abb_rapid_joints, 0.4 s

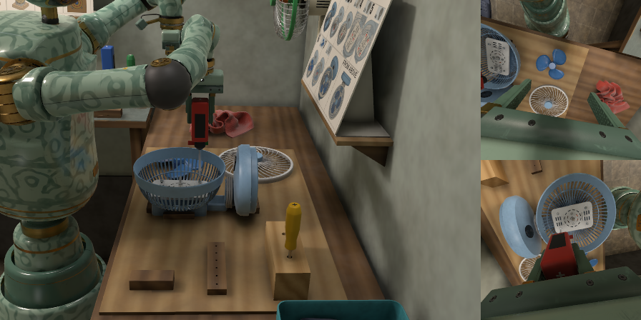R joints 108 20 -85 103 141 -118 34, 435 -38 255, 0 0 -100, -100 0 0, 42. L joints 131 55 -95 129 -101 116 -144, 351 211 310, 0 0 -100, 0 100 0, 110. Torso joints 296. Base. Camera 449 -1219 700, 7 90 -43, 100 -6 4
T_ROB_R: MoveAbsJ [108.4,19.8,-84.8,102.6,140.6,-118.4,33.5], vmax, fine, tool0;
T_ROB_R: g_MoveTo 41.8;
T_ROB_L: MoveAbsJ [131.2,54.7,-95.3,129.3,-101.3,116.2,-143.9], vmax, fine, tool0;
T_ROB_L: g_MoveTo 110.0;
Set_torso [296.0];
Set_base [0.0,0.0,0.0];

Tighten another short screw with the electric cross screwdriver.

T_ROB_R: MoveAbsJ [108.7,19.4,-85.0,102.2,141.1,-118.4,33.8], vmax, fine, tool0;
T_ROB_R: g_MoveTo 31.7;
T_ROB_L: MoveAbsJ [131.2,54.7,-95.2,129.3,-101.3,116.2,-143.8], vmax, fine, tool0;
Set_base [0.2,-0.1,0.0];
